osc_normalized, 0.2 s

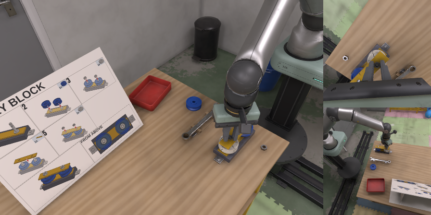R 672 37 77, 0 0 -100, 74 -68 0, 16. Camera 1095 220 662, -46 -52 -72, -70 71 -6

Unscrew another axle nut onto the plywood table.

[-0.001, 0.001, 0.003, -0.005, -0.004, -0.012, 0.76]
